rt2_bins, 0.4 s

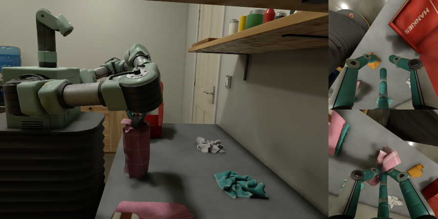R 364 -82 227, 0 0 -100, 1 100 0, 0, tips 0 -13 147, 5 2 147, -5 3 147. L 357 302 192, 0 0 -100, 34 94 0, 33, tips 0 24 147, 21 -12 147, -21 -12 146. Base. Camera 386 -898 443, 10 98 -20, 100 -9 4

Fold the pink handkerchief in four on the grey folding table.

0 128 136 125 129 127 128 232 128 128 128 128 128 128 128 128 128 128 128 128 128 128 128 196 128 128 128 128 128 128 128 128 128 128 128 128
